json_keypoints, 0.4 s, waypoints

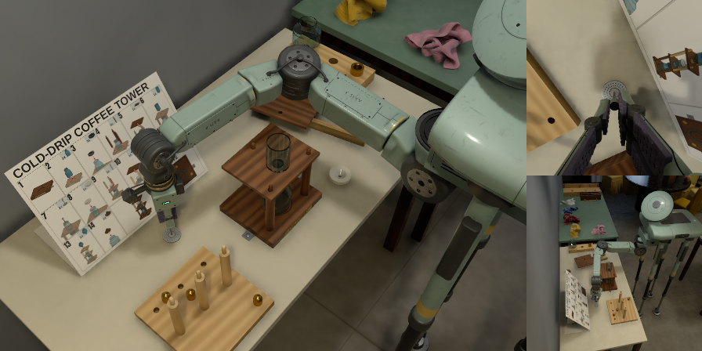R 679 356 72, 0 1 -100, 87 -49 0, 11. Base. Camera 41 770 1156, 40 -48 -78, -76 -65 0
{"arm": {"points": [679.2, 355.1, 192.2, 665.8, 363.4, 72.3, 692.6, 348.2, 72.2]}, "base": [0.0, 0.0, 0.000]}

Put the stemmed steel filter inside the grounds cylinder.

{"arm": {"points": [666.5, 326.3, 330.1, 657.8, 331.9, 210.2, 675.2, 322.0, 210.1]}, "base": [0.1, 0.0, 0.000]}
